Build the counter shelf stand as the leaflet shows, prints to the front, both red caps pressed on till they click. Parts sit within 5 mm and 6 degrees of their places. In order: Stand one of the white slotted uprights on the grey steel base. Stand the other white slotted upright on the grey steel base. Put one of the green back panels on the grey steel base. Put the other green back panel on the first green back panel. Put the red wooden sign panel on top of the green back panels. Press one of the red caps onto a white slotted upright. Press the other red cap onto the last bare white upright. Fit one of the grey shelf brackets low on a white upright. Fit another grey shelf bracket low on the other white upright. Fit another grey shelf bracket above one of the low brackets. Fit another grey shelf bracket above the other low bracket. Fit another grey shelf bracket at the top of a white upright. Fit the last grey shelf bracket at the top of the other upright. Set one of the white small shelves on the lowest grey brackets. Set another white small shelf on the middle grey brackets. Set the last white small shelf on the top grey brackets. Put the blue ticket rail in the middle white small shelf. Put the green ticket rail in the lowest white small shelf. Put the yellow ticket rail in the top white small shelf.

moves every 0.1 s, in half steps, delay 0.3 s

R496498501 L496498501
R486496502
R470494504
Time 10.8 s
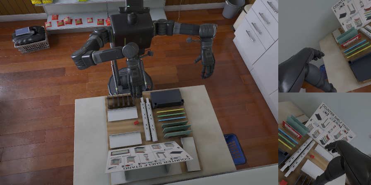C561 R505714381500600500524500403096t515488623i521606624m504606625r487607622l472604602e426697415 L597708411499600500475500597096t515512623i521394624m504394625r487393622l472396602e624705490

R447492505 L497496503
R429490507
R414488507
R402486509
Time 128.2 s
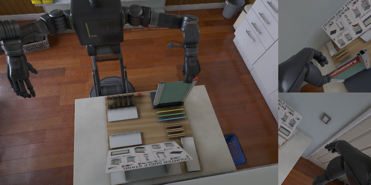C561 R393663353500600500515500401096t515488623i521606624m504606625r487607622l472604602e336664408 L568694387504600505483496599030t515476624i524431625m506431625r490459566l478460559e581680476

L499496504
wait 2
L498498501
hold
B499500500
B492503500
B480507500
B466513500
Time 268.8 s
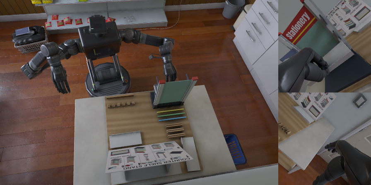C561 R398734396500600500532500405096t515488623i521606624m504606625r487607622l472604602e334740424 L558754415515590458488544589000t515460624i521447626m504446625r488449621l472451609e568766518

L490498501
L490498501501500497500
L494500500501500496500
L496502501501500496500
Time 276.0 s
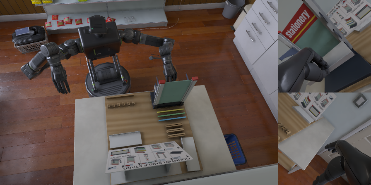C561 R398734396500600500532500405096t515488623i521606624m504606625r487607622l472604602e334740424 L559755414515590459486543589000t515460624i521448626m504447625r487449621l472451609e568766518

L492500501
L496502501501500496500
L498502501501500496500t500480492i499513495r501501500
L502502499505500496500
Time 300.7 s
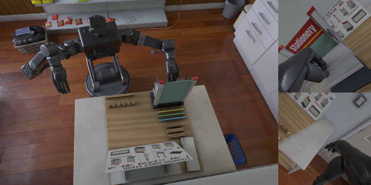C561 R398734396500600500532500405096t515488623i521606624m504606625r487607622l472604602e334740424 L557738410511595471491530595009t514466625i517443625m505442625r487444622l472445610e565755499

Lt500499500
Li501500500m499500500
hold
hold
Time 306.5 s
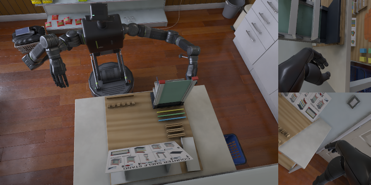C561 R399723402500600500523500403096t515488623i521606624m504606625r487607622l472604602e340730441 L609768423545581464557505582015t515468624i521438625m504439625r487438622l473435610e582758524

B507559445
B507563441
B508567438
B508568437
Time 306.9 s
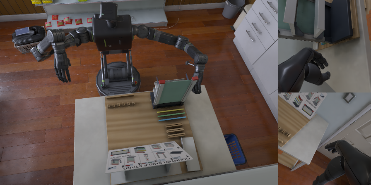C561 R403723412500600499509499400096t515488623i521606624m504606625r487607622l472604602e350730459 L614768403540582458568505573015t515468624i521438625m504439625r487438622l473435610e602758506

B508570436
B508570435
B509571434
B509571434
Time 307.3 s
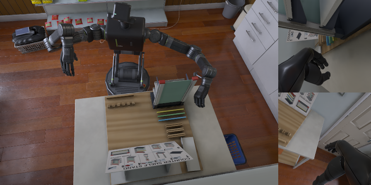C561 R410723423500600500491500400096t515488623i521606624m504606625r487607622l472604602e367730480 L615768376531582451580505559015t515468624i521438625m504439625r487438622l473435610e623758479

B508569436
B508567437
B508564440
B507561443
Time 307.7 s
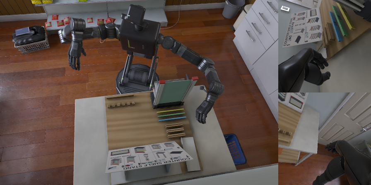C561 R419723433500600500472500404096t515488623i521606624m504606625r487607622l472604602e388730497 L612768348521582446590505543015t515468624i521438625m504439625r487438622l473435610e639758447

R499500503 B506557448
B506552452
B505548456
B504542461
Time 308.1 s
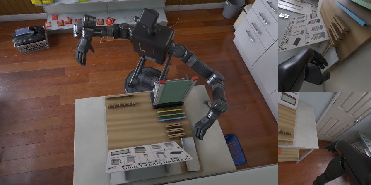C561 R429723441500600500456500410096t515488623i521606624m504606625r487607622l472604602e408730509 L604768323512582443596505527015t515468624i521438625m504439625r487438622l473435610e647758417

B503535467
B503530472
B502523479
B501516485
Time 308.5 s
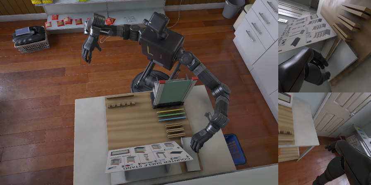C561 R436723444500600500446500416096t515488623i521606624m504606625r487607622l472604602e421730514 L597768308505582443599505516015t515468624i521438625m504439625r487438622l473435610e650758400

B500508492
hold
hold
hold
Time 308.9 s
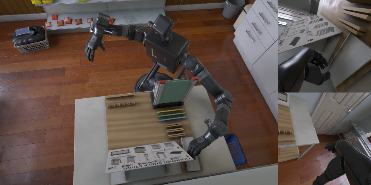C561 R441723446500600500440500420096t515488623i521606624m504606625r487607622l472604602e430730517 L592768300501582442599505509015t515468624i521438625m504439625r487438622l473435610e651758388

hold
hold
hold
hold
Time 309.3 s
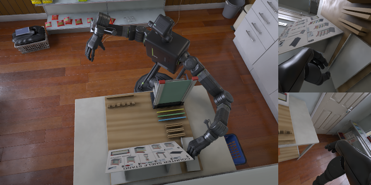C561 R440723447500600500440500420096t515488623i521606624m504606625r487607622l472604602e430730517 L591768300501581442600505509015t515468624i521438625m504439625r487438622l473435610e651758388

L501504497t500503500i500497500m500496500r501497500l500497500
L504512494t500509500i500492500m500491500r501491500l500492500
L502522499t500514500i500487500m500486500r501490500l500489500
L499526509t500517500i500484500m500485500r500485500l500487500
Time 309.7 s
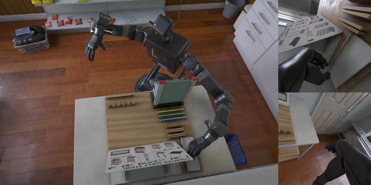C561 R441723447500600500440500420096t515488623i521606624m504606625r487607622l472604602e430730517 L591768299501582442600505509017t515469624i521437625m504438625r487437622l473435610e651758388

L499524515t500517500i500483500m500483500r500487501l500482499
L501516515t500518500i500482500m500482500r500484501l500485499
L499508509t500518500i500482500m500482500r500482500l500487497
L499502504t500514500m500486500r500483499l500490496
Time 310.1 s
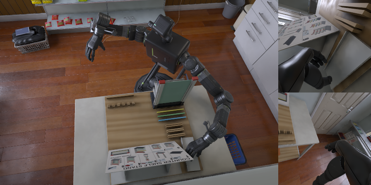C561 R441723447500600500440500420096t515488623i521606624m504606625r487607622l472604602e430730517 L592774300501582442600505509053t515487624i521419626m504420625r488421622l473418610e653759389

Li500493500l500491496
hold
Li500499500l500498499
hold
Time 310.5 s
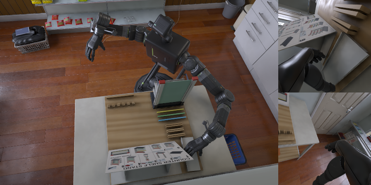C561 R441723447500600500440500420096t515488623i521606624m504606625r487607622l472604602e430730517 L591775301501582442600505509091t515506624i521401626m503400625r488401622l472402605e654758390

hold
hold
L503498501
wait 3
L499502509
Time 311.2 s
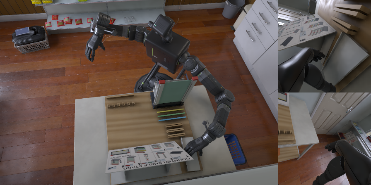C561 R441723447500600500440500420096t515488623i521606624m504606625r487607622l472604602e430730517 L592775300501582442600505509092t515507624i521400626m503400625r488400622l472400604e654758390

L496510514
L496518518
L496520518
L499518515
L499512511
